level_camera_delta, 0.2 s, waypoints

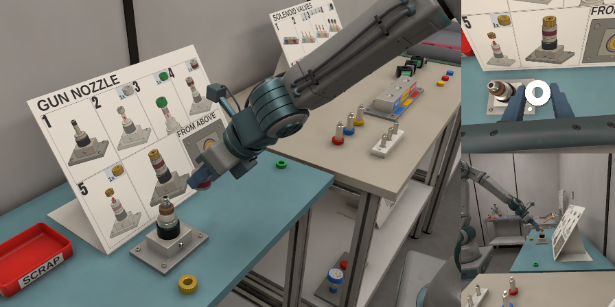R -51 420 632, -54 76 35, 56 2 83, 35. Camera 547, 0 51 86, 100 0 0

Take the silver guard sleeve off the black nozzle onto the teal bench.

R515517512500487500466
